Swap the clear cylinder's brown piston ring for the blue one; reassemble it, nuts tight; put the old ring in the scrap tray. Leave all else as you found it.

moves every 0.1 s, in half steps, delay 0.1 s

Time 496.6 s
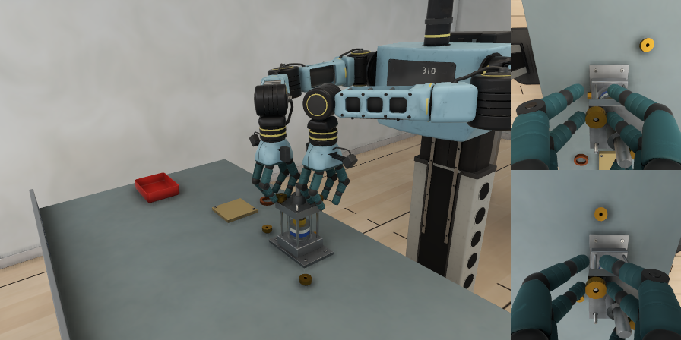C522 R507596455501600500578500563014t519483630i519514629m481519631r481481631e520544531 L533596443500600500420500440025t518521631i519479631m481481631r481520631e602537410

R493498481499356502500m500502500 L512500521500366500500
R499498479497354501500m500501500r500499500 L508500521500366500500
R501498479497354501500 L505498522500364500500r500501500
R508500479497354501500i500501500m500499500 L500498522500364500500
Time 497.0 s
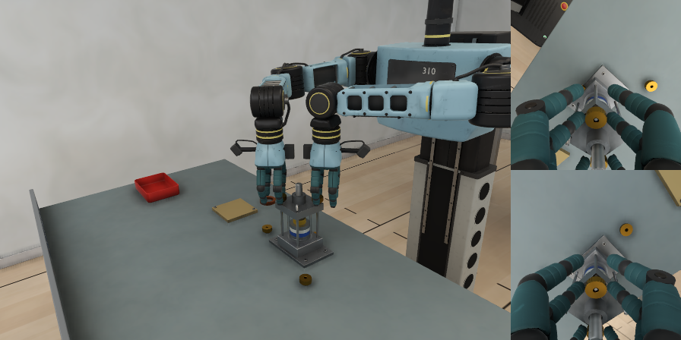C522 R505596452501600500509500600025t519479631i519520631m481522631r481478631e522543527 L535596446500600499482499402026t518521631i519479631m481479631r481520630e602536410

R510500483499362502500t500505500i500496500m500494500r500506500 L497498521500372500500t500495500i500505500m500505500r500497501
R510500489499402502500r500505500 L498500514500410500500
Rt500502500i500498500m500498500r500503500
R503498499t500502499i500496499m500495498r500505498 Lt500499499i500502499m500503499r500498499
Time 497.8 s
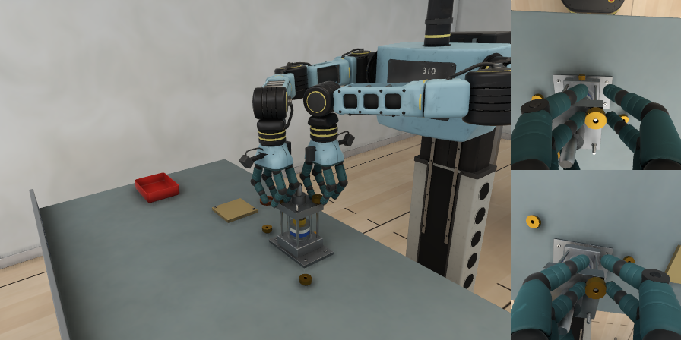C522 R506596448500600500431500573009t519487629i519512629m481518631r481482631e525542523 L535596450500600500557499418016t518516631i519484631m481481632r481519632e600536411

Ri500498499
R500498504500524500500 L503498499500522500500m500506499r500495499
R497498512501568498500 L506498492500564500500r500494499
R496498518501608498500 L507500486500600500500m500507498r500494498
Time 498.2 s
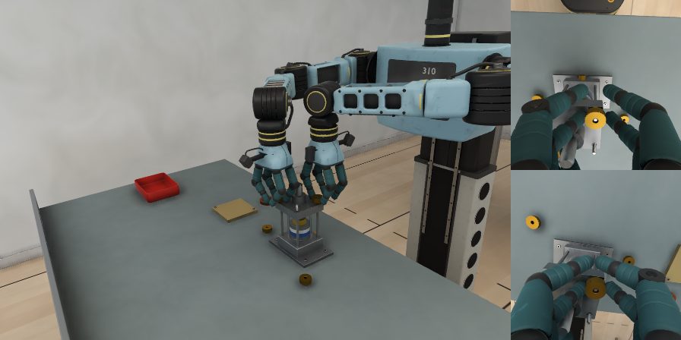C522 R506596448500600500434500575001t519490628i519507627m481517631r481482631e524542523 L535596450500600500554499416015t518515631i519484631m481481632r481518632e601536411

R496498522500632500500 L504500482500622500500m500507498r500493498
R500498524500640500500 L502500481500630500500m500508498
R504498524500644500500 L498500481500632500500r500493498
R508498524501644498500 L493500481500634500500m500509497r500492497
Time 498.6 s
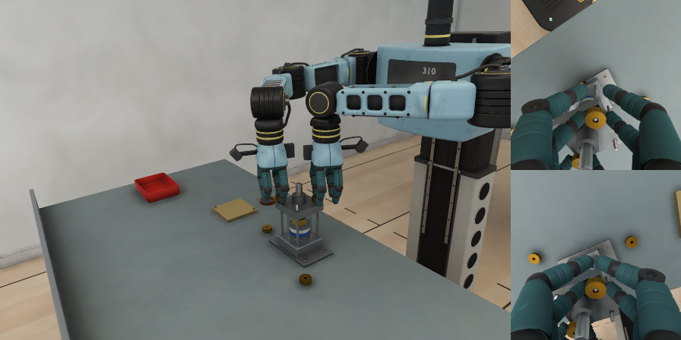C522 R505596451500600500494500600000t519490628i519507627m481517631r481482631e523543526 L535596447500600500496500400015t518515631i519484631m481482632r481518632e602537410

R511498523501644498500 L491500482500634500500
R515498520501644498500 L487500485500634500500m500510497
R519498516502646501500 L485498489500634500500m500510496r500491497
R515498511502596501500t500499501i500502501m500489496r500511496 L489498495500588500500t500506500i500495500m500505497r500497498
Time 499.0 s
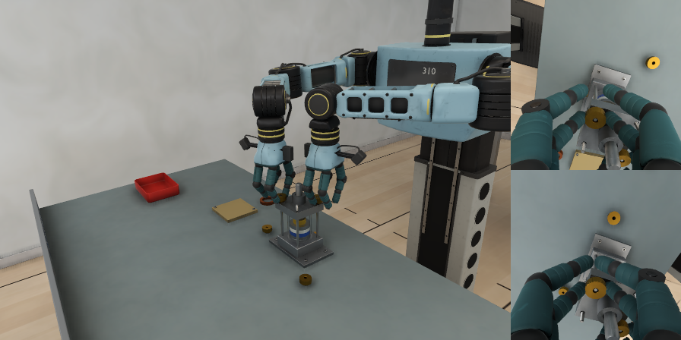C522 R506596455500600500568500573000t519490628i519507627m481517631r481482631e520544530 L534596443500600500428500430015t518515631i519484631m481482632r481518632e602538410

R501498503500504500500t500495502i500507503m500495498r500505498 L501498503499504502500m500504497e496494503
R492498494500422500500t500491503i500512504m500501500r500499500 L511498510499428502500r500498497
R485498489500374500500t500490502i500513503m500503500r500497500 L517498515499382502500m500503497r500498498
R488498483500354500500m500503500 L516498517500364500500r500498498
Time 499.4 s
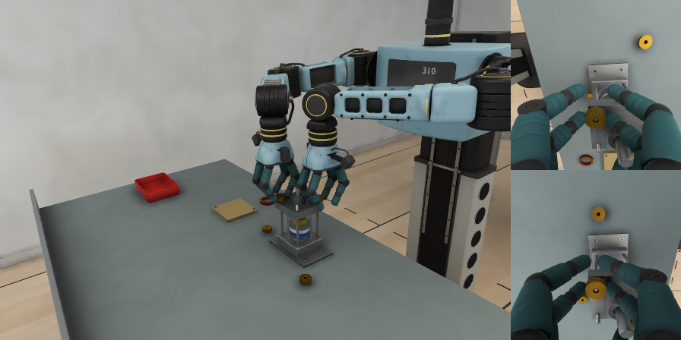C522 R507596455500600500582500557010t519486630i519512629m481519631r481481631e520543531 L533596443500600500416500446025t518521631i519480631m481481631r481519631e602537410

R492498480500348500500i500505501r500498500 L513498519500358500500r500499499
R497498479498346499500 L509498522500356500500m500502499
R501498479498346499500 L506498525500356500500m500502500
R506498478497346501500 L500498524500356500500r500499500
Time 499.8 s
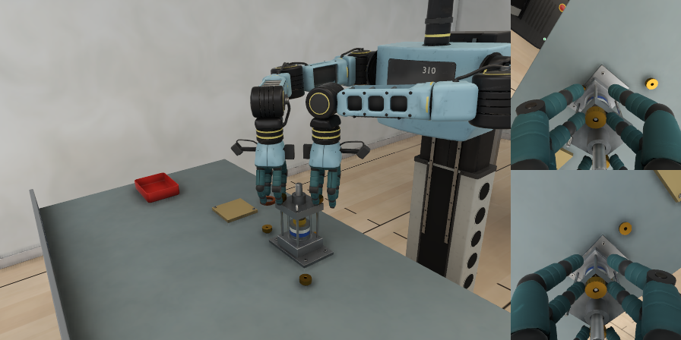C522 R505596452501600500513499599026t519479631i519520631m481521631r481479631e522543527 L535596446500600499479499402026t518521631i519479631m481481629r481519630e602536410

R510498480497346501500 L496500522500356500500m500501500r500499500
R510498489499398502500t500505500i500495500m500495500r500505500 L497500516500406500500t500498499i500503499m500500501r500499500
R502500501500490500500 L503500504502492501500t500494498i500508498m500505499r500495499
R496500513500576500500m500495500 L507500490502570501500t500491497i500513496m500510497r500490497
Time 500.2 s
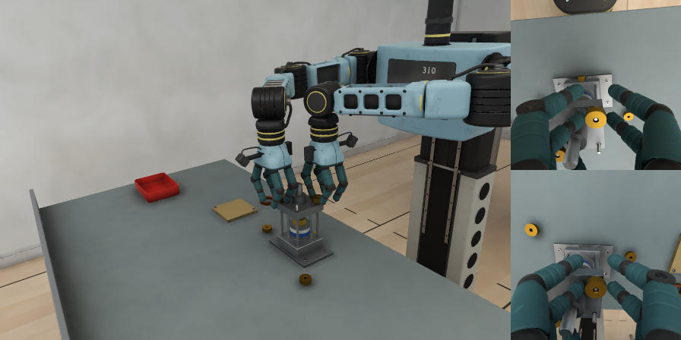C522 R506596448501600500437500577025t519479631i519520631m481521631r481479631e524542523 L534596449500600499552499414025t518521631i519479631m481481630r481520630e600536411

R494500522500626500500t500501499i500498499m500497499r500503499 L509498482500618500500i500512496m500511497r500489497
R497500525500646500500t500503498i500494497m500493497r500507497 L505498480500636500500t500494499i500509497m500511497r500488497
R500498527500652500500t500506497i500490496m500488495r500512495 L501498480500642500500r500489497e507498495
R506498525502654501500m500488495r500513495 L496498480500642500500
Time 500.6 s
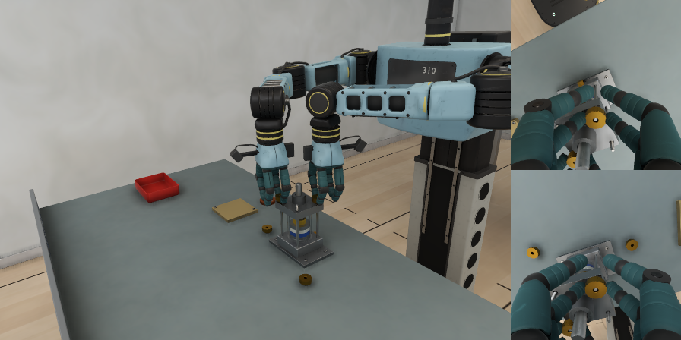C522 R505596451500600500485500599015t519484630i519515630m481518631r481481631e523542526 L535596447500600500504500400004t518512628i519491627m481482630r481518630e602537410

R511498523502654501500r500512496 L492498480500642500500
R516498521501654498500t500501500 L488498483498644499500m500511496
R520498518500654500500 L485500486498644499500
R515498511500602500500t500499500i500501500m500490496r500510496 L490500493499596502500t500501500i500499501m500510497r500491497
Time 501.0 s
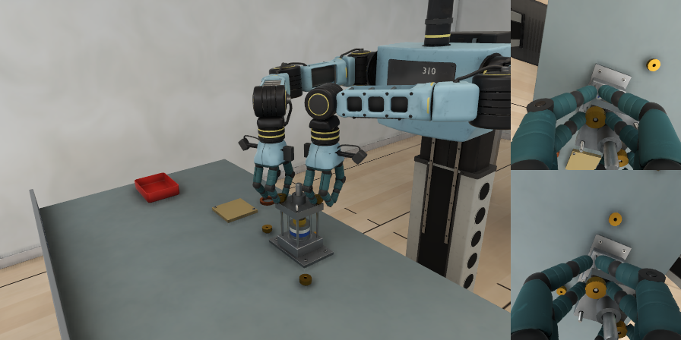C522 R506596454500600500566500575002t519489628i519507627m481518631r481482631e521543530 L534596444500600500431500428001t518510629i519494627m481482630r481518630e602537410

R503498504500510500500t500495501i500506502m500495498r500505498 L502500501499508502500t500505501i500494502m500505498r500496498
R491498496501424498500t500492503i500512504m500501500r500499500 L512498508499430502500t500509502i500488504m500499500r500501500
R487498489500374500500t500491503i500513504m500503501r500497501 L518498513500382500500t500509503i500486504m500497501r500503501
R488498483500354500500m500503501r500497501 L516500519500364500500t500507502m500497501
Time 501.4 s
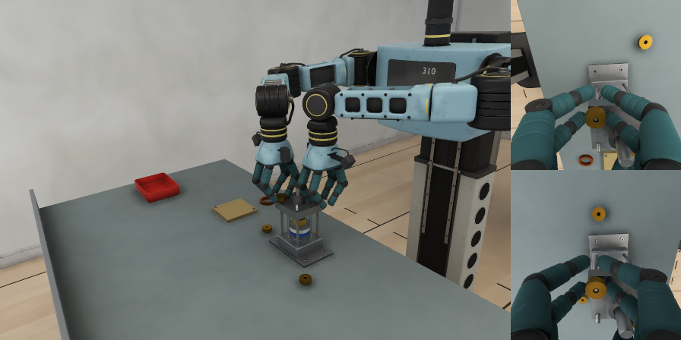C522 R507596455500600500582500557010t519485629i519511629m481518631r481481630e520543531 L533596443500600500416500445009t518514629i519489629m481481630r481519630e602537410

R492498480500350500500 L512500521500358500500i500494501r500502501
R497498479500348500500r500499500 L509500522500358500500
R501498479497346501500 L507498523500358500500
R506498478497346501500 L500498522500356500500e488490512
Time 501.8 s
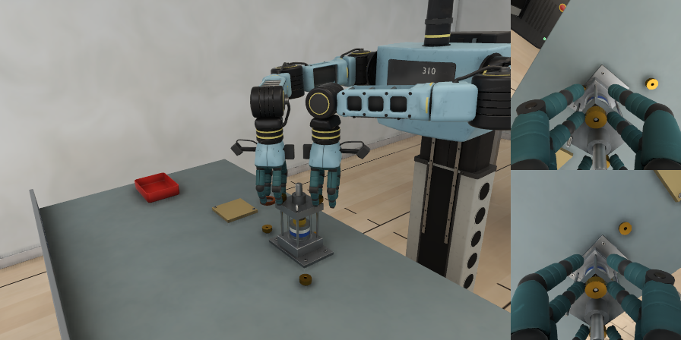C522 R505596452501600501513499599025t519479631i519520631m481521631r481479631e522543527 L535596446500600500479500402026t518521631i519479631m481479631r481521631e602537410

R510498480497346501500 L495498524500356500500
R510500489500398500500t500502499i500498499m500497499r500503499 L497498516500404500500t500495500i500505500m500505500r500494500
R502500501500490500500t500505499i500492498m500492498r500508498 L503500504500492500500
R497500512500576500500t500505500i500496500m500495500r500505500 L507500490500570500500t500497500i500502500m500503500r500497500
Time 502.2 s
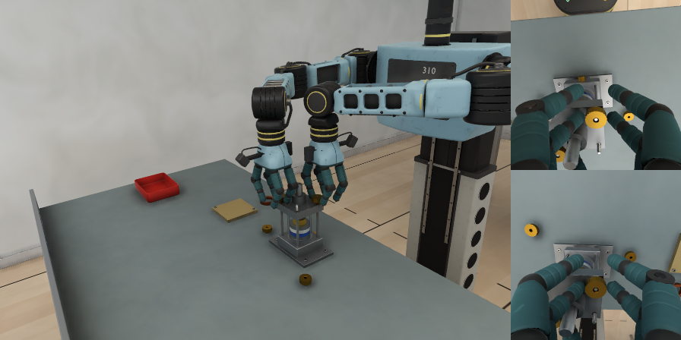C522 R506596448501600500437500578025t519479631i519520631m481521631r481479631e524542523 L534596449500600500552499415025t518521631i519479631m481479631r481521631e600535411

R494498522500626500500t500499500i500499500m500499500r500501500 L507500481500618500500t500498499i500504499m500505498r500495498
R497498525500646500500t500501499i500497499m500494498r500505498 L503498479500636500500t500499500i500502500m500503499r500497499
R500500527500652500500t500504498i500492497m500489496r500510496 L501498479500642500500m500504499r500496499
R506500525502654501500t500507498i500490496m500487495r500513496 L496498480500642500500m500504499r500496499
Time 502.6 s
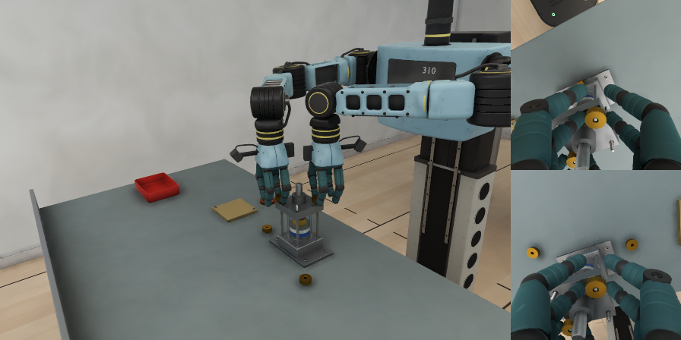C522 R505596451501600500485500599018t519482630i519516630m481519631r481481631e523542526 L535596447500600500505500400016t518516631i519484631m481481631r481519631e602536410

R510498525502654501500r500512496 L492498480500644500500m500505499r500495499
R516498521500654500500t500502499i500496498 L488498483500644500500m500506499r500495499
R520498518500654500500e493516514 L484498488500644500500m500507499r500494499
R515498511501602498500t500499500i500501500m500489496r500510496e498514508 L490498493500594500500t500505500i500494500m500501499r500500499
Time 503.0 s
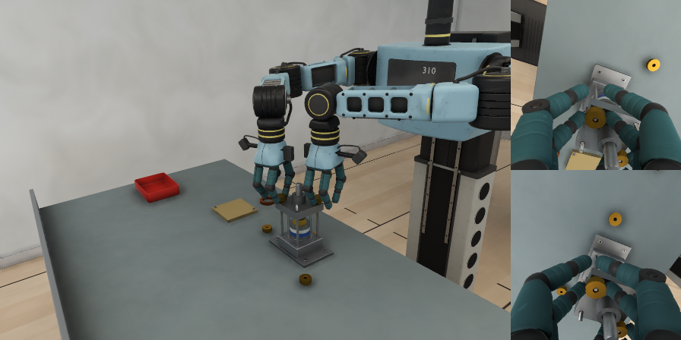C522 R506596454500600500566500575003t519488629i519507627m481518631r481482631e521543530 L534596444500600500431500428015t518516631i519484631m481481632r481518632e602537410

R503498504501510498500t500496501i500506502m500495498r500505498e503506495 L502500501499508502500
R491498496500424500500t500492503i500512504m500501500r500499500 L512500508499430502500i500495500m500500498r500501498
R485498489500374500500t500492502i500513504m500503500r500497500 L518498513499382502500
R488498483500354500500t500494502r500497501 L516498519500364500500m500500499r500501499
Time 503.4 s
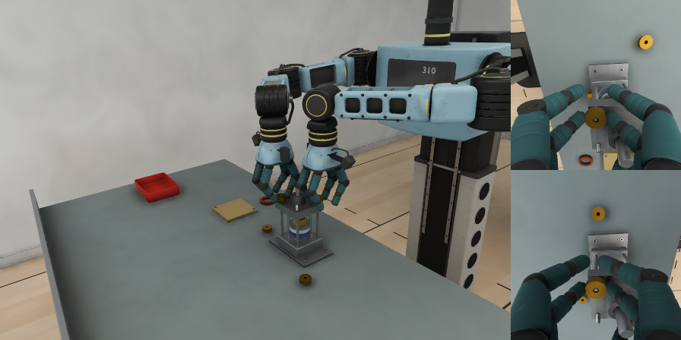C522 R507596455500600500582500557011t519485629i519511628m481519631r481481630e520544531 L533596443500600500416500445025t518521631i519480631m481481631r481519631e602538410

R492498480500348500500m500502501 L512498521500360500500
R497498479497346501500m500501500 L509500522500358500500m500500499e492490507
R501498479497346501500 L505500522500356500500m500499500
R506498478497346501500 L500498524500356500500m500499501r500500501
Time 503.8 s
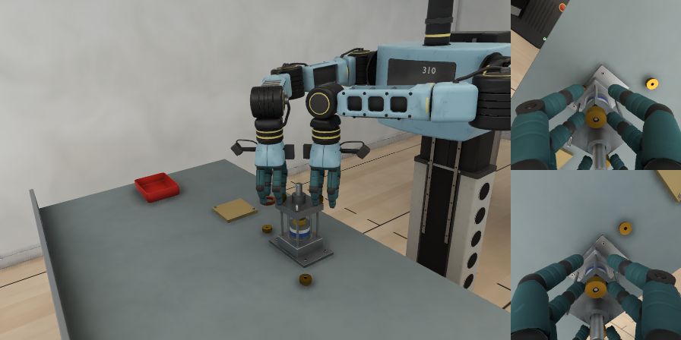C522 R505596452501600500513500599025t519479631i519520631m481521631r481478631e522543527 L535596446500600499479499402026t518521631i519479631m481480630r481521630e602537410

R511498481499346502500r500501500 L498498523500356500500
Rt500505500i500496500m500495500r500506500 L497498516500404500500t500495500i500505500m500503501r500497501
R503500499500488500500 L503500504500488500500m500504500r500496500
R497500512500570500500i500496500 L506500492502566501500t500498500i500502500m500502500r500498500
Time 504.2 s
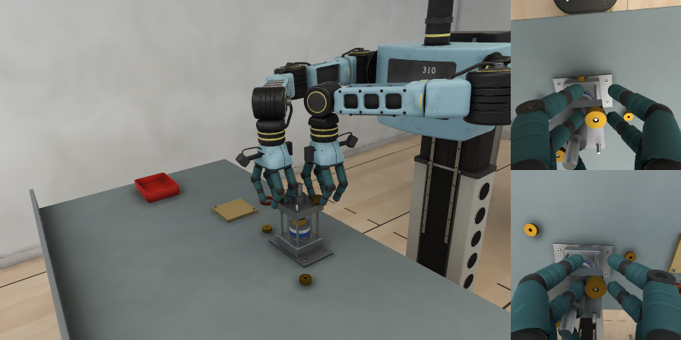C522 R506596449500600500436500577025t519479631i519520631m481521631r481479631e524542523 L534596449500600499552499415025t518520631i519479631m481479631r481520631e600535411

R493500519500620500500t500502499i500498499m500497499r500504498 L508500484502610501500t500496498i500506498m500506498r500493498
R495500524500638500500t500504498i500494497m500492497r500509496 L505498480500628500500t500494497i500509496m500511496r500489496
R499498526500644500500t500501500i500499500m500496499r500503499 L501498480500634500500t500493497i500511496m500514495r500486495
R504498524500646500500i500500501m500496500r500504500 L498498481498634499500
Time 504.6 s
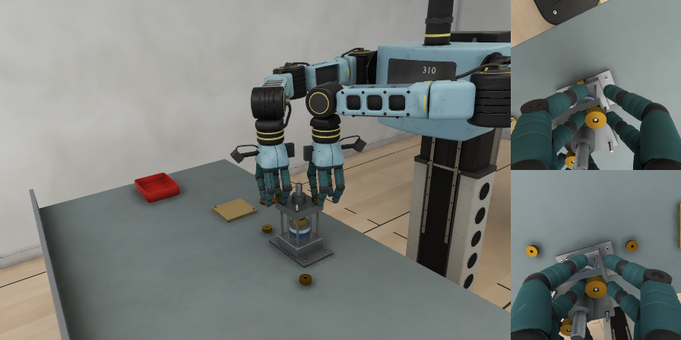C522 R505596450500600500481500598015t519485630i519516630m481519631r481482631e523543525 L535596447500600500508500400012t518515630i519486630m481481631r481518631e602536410

R508498524500646500500m500496500r500504500 L493498481500636500500
R514498522500646500500m500495499r500505499 L490498484500636500500
R517500519500646500500m500494499r500505499 L486498487500636500500
R517500515501622498500t500494500i500505500m500500499r500500498 L489498490499612502500t500501500i500499500m500511496r500489496
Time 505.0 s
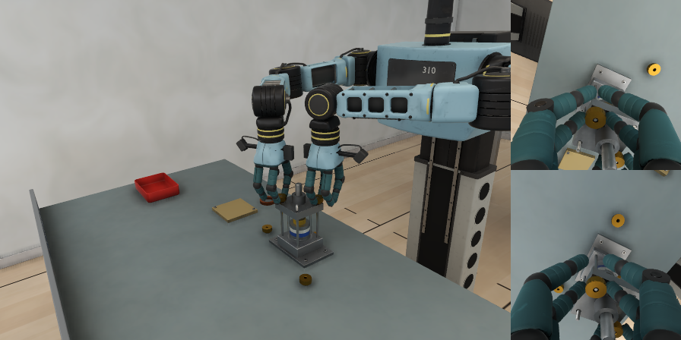C522 R506596454500600499559500580015t519485631i519516631m481519632r481481632e521543530 L534596444500600500437500422001t518510628i519493627m481482631r481518631e602537410

R513500511501578498500 L494498495499572502500t500505501i500494502m500506498r500495498
Rm500500499r500500498 Lt500509503i500488504m500499500r500501500
Rm500500499r500500499 Lt500510503i500487504m500497500r500503500
R502498501m500500499 L502498501
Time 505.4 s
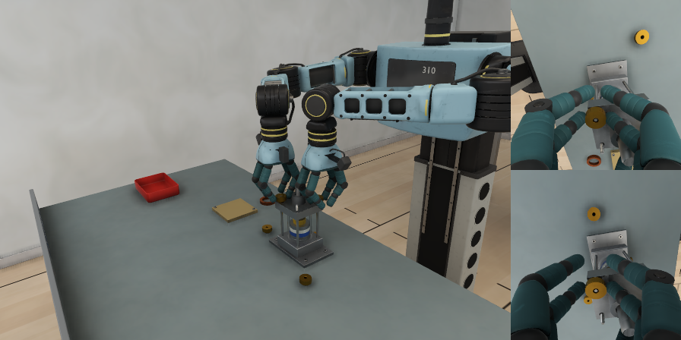C522 R508596456500600500592500539025t519479631i519520631m481520631r481480631e520544532 L532596443500600500408500461009t518514629i519489629m481481631r481519631e602538410

R502498501 Li500494501m500498500r500502500
Lm500499500r500501500
Rr500500501
Rm500501500r500499501
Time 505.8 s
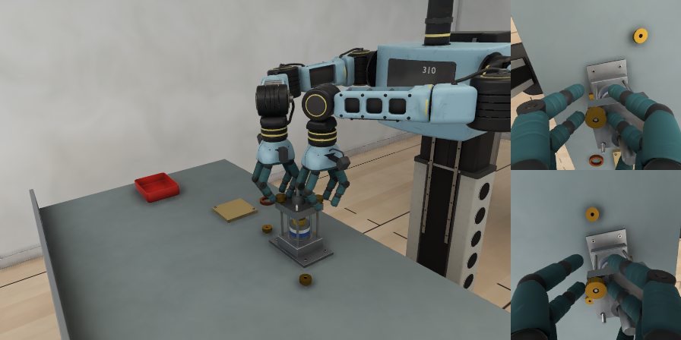C522 R508596456501600500593500538026t519479631i519521631m481521631r481479631e520544532 L532596443500600500407500463026t518521631i519479631m481479631r481521631e602538410

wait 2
R496498498500454500500 L509500504500458500500
R490498493500408500500 L514500509500414500500
R486498487500374500500 L515498514500382500500
R488500483499360502500 L516498517500370500500e500494500
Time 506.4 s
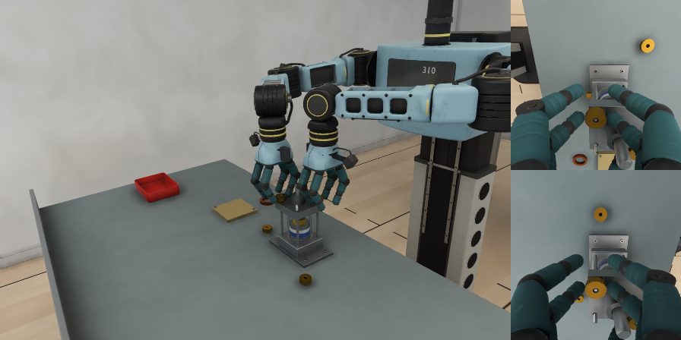C522 R507596455501600500577499563026t519479631i519521631m481521631r481479631e520544531 L533596443500600500421500439026t518521631i519479631m481479631r481521631e602538410

R491500482499356502500 L513498519500366500500e499492502
R496498480497354501500 L510500520500366500500e496492505
R501498480497354501500 L505498522500366500500
R506498478497354501500 L502498523500366500500
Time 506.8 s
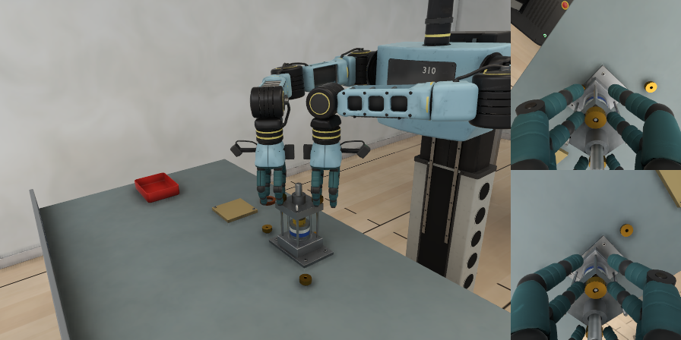C522 R505596452501600500507500600026t519479631i519521631m481521631r481479631e522543527 L535596446500600499484499401026t518521631i519479631m481479631r481521631e602537410

R510498480499354502500 L498498523500364500500
R512498484500370500500t500505500i500495500m500496500r500505500 L495500520500378500500t500495500i500505500m500505500r500495500
R504498495500448500500 L500500509500452500500
R498498508500540500500t500505500r500505500 L504500495500536500500m500505500
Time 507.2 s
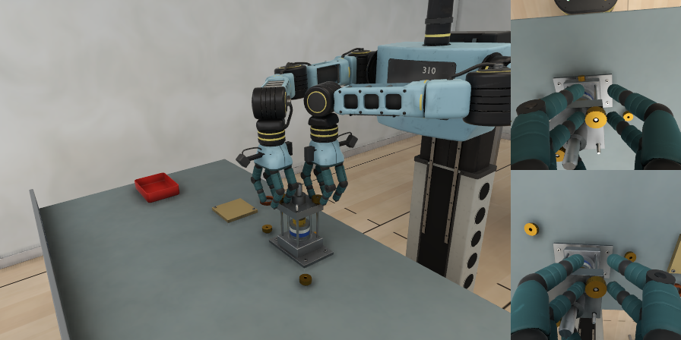C522 R506596448500600500436500577022t519481631i519519631m481520631r481480631e524542523 L534596449500600499553499415022t518519631i519481631m481480631r481520631e601536411

R493500519500608500500t500501500i500499500m500499500r500503499 L507498486502600501500t500498499i500503499m500503499r500497499
R493500523500640500500t500504498i500493497m500492497r500510496 L507498481500630500500t500495497i500508496m500510496r500490496
R499500526500650500500t500509496i500486494m500484494r500518493 L503500479500640500500t500499500i500501500m500503500r500497500
R503498526500652500500t500510496i500484493m500482493r500520492 L499500479500642500500t500501501m500504500r500496500
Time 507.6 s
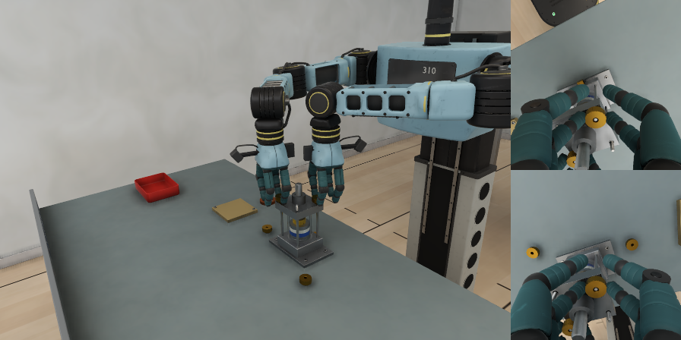C522 R505596451501600500485500599013t519485630i519514630m481518631r481482631e523543525 L535596447500600500505500400011t518514630i519486629m481481631r481518631e602536410

R509498527500654500500t500509496i500486494m500481492r500521491 L493498481500644500500i500497502
R513498524502654501500t500504498i500494497m500482493r500520492 L491498482500644500500m500506499r500495499
R516498521503654499500t500492503i500512505m500498501r500502500 L487498485498644499500r500494499
R519498516501638498500t500487504i500517505m500503501r500496500 L485498489498628499500t500505500i500494500m500501498r500500499
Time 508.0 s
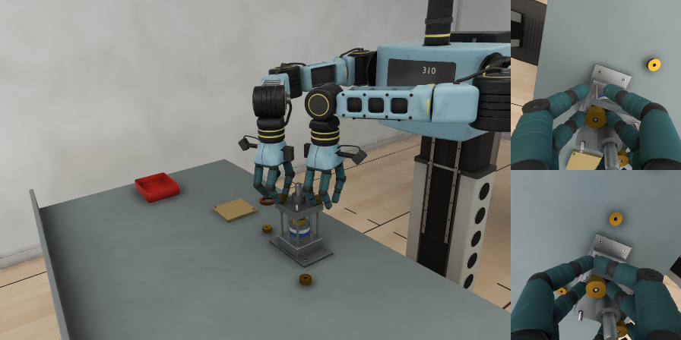C522 R506596454500600500566500575000t519492627i519504626m481518630r481483631e521543530 L534596444500600500431500428015t518516631i519485631m481481632r481518632e603538409

R509498509500558500500m500503501 L495498497499554502500m500500498
R498500499500466500500m500502500r500497499 L506500505499468502500r500500498e500494500
R489500490500394500500r500499500 L515500511499402502500
R487498485500362500500 L517498515500370500500m500501499
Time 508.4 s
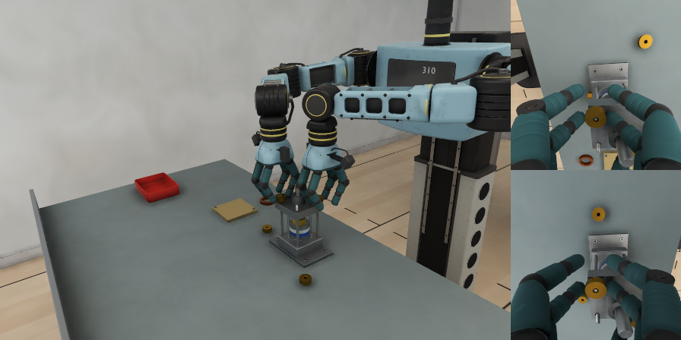C522 R507596455500600500582500557024t519479631i519520631m481521632r481479631e520544532 L533596443500600500416500445025t518521631i519479631m481480631r481520631e602538410

R489498481500350500500 L516498519500360500500r500500499
R492498479499348502500r500501500 L512498521500358500500m500499500
R500498478497346501500 L507500523500358500500m500499501
R504498478497346501500 L502500523500356500500m500499501
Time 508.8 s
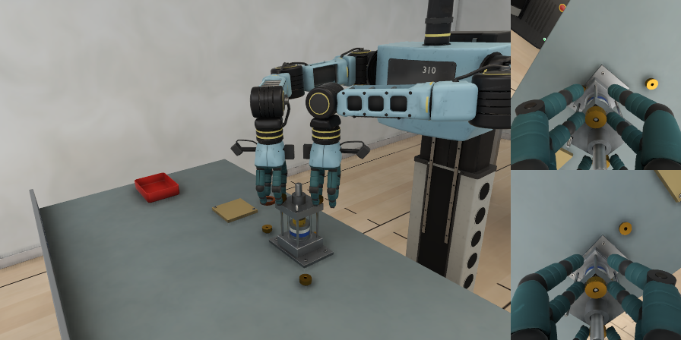C522 R505596452501600500513500599025t519479631i519521631m481522632r481479631e522543527 L535596446500600499479499402026t518521631i519479631m481480630r481521630e602537410

R510498480500346500500 L498500523500356500500r500500501
R512498484499362502500t500505500i500496501m500494500r500505500 L497498521500370500500t500495500i500505500m500505500r500497501
R507498495500440500500 L499498511502444501500
R499500506500530500500i500495500r500502500 L505498498502528501500m500502500r500496500
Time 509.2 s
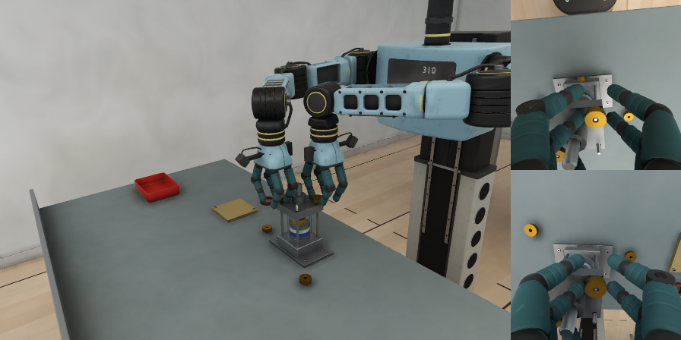C522 R506596448500600500436500577022t519481631i519519631m481520632r481480631e524542523 L535596449501600499552499415022t518519631i519480631m481480631r481520631e601536411

R494500517500600500500t500502499i500496498m500493498r500506498 L508498488500592500500t500498499i500504499m500505498r500495499
R494500522500632500500t500501500i500499500m500496499r500504500 L507500481500622500500t500494497i500510496m500513495r500488495
R498500523500642500500r500505499 L503500479500632500500t500490495i500516493m500520492r500481492
R501498525500644500500m500496498r500505499 L499498479500634500500m500519492
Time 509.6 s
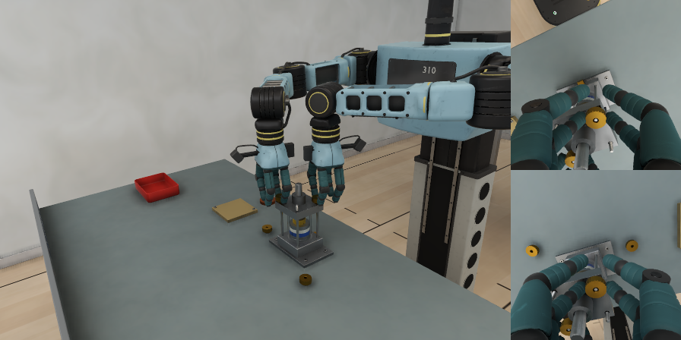C522 R505596451501600500481500598015t519484631i519516631m481518632r481481632e523542525 L535596447500600500509500400009t518513630i519488629m481482631r481518631e602537410

R508498524500646500500 L496498480500636500500t500494497i500510495m500520492r500481492
R511498523502646501500m500494498r500506499 L491498482500636500500t500498499i500504498m500518492r500483493
R515498520500646500500r500507498 L487498485499636502500t500504502i500495502m500510497r500491497e496496505
R518498518501638498500t500494500i500505500m500500499r500501499 L485498489499630502500t500507503i500490504m500504499r500497499
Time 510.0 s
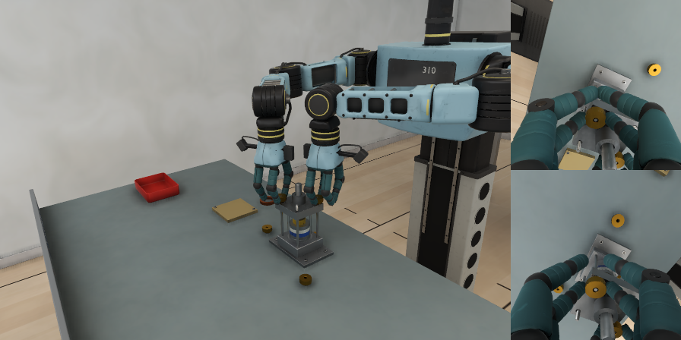C522 R506596454500600500559500581016t519484631i519516631m481518631r481481632e521543529 L534596444501600500437501422000t518508627i519495626m481483631r481517630e602538409

R515498511501600498500i500506500m500501499r500500499 L490498493499594502500t500508503i500489504m500502499r500498499
R510500507501556498500r500500498 Lt500509502i500488503m500499499r500501500
Rm500501499r500500498 Lt500508501i500490502m500497500r500503500
Rt500499500 Lt500506501
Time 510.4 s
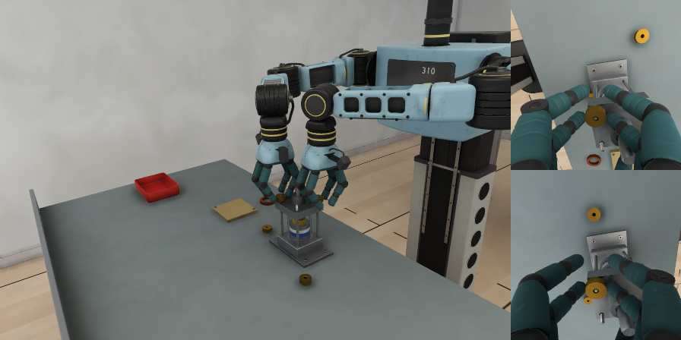C522 R508596456501600500592500539027t519479631i519522632m481520631r481480631e520544532 L532596443500600500408500461017t518518630i519484630m481480631r481519631e602537410

Rm500501500r500499499 L503498499500502500500r500503501
Rm500502501r500498501
Lr500501500
hold
hold
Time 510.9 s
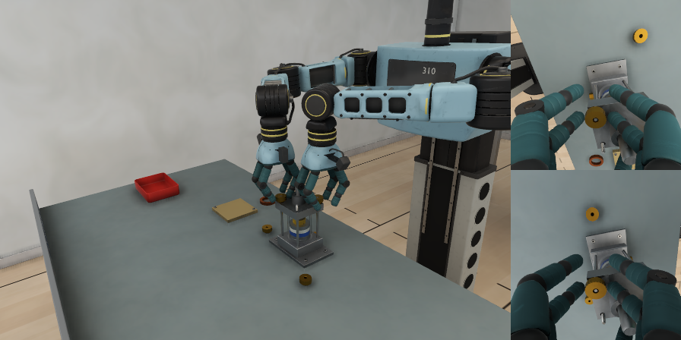C522 R508596456501600500592499538028t519478631i519522632m481522631r481478631e520544532 L532596443500600500407500463027t518522631i519479631m481478631r481522631e602537410

R502484501 L502486501
R501470503500502500500t500497500i500503500m500503500r500497500 L503470499t500503500i500496500m500497500r500503500
R498458514500506500500 L497458488500504500500
R491456533500510500500 L491456469500508500500m500497500
R477468562500516500500 L477468438500514500500r500501500
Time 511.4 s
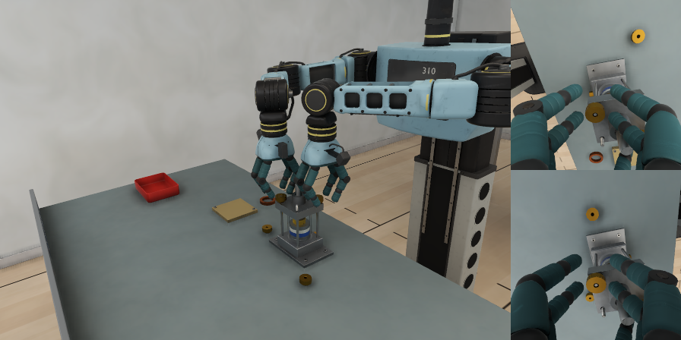C522 R508592456501600500593499537032t519476631i519524632m481524631r481476631e520542532 L532592442500600500407500463031t518524631i519476631m481477631r481524631e602536410

R467490588500520500500 L464482409500516500500
R464528594500522500500 L457496391498518499500
R469564583502522501500 L454506383497520501500
R480596555502524501500 L460532390497520501500
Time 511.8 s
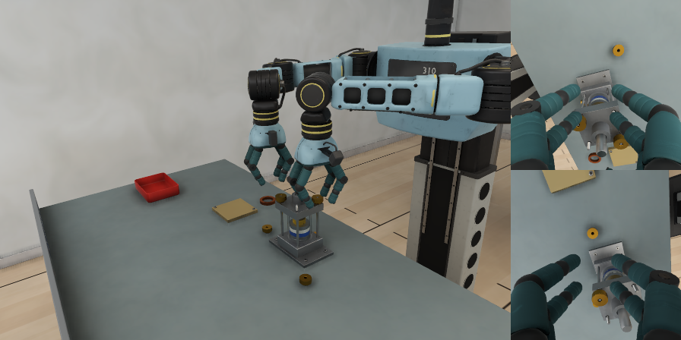C522 R503590468500600499596500527034t519475631i519525632m481525631r481475631e516542544 L527588429501600501404501471034t518525631i519475631m481475631r481525631e601535411

R491612529502524501500 L466560404499520502500
R499618511500524500500 L477592431499520502500
R503614504500522500500 L488614461497520501500
R504592502500516500500 L497622483497520501500
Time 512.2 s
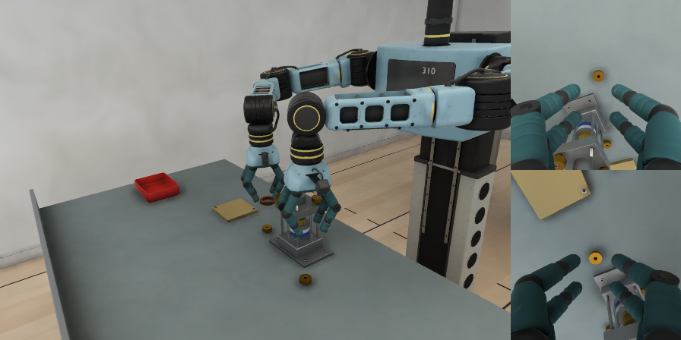C522 R500607475500600500599500514034t519475631i519525632m481525631r481475631e515549550 L521596413501600501402501482034t518525631i519475631m481475631r481525631e597539414

R504568502500512500500 L502618496497518501500
R504538502 L504596502499514502500
L504572502499510502500
L504542502
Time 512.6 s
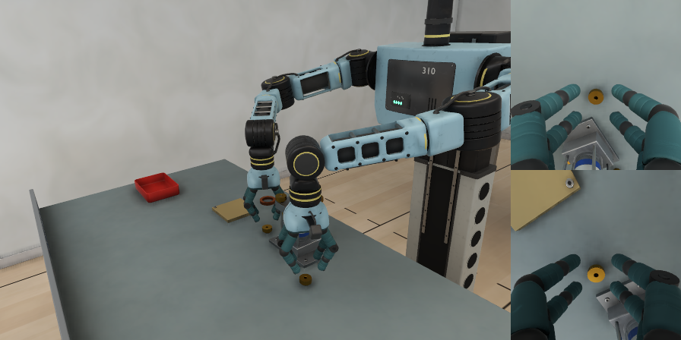C522 R500620475501600500600499506034t519475631i519525632m481525631r481475631e516554549 L520615411501600500400501492034t518525631i519475631m481475631r481525631e595548417

hold
hold
L502500501499500502500
hold
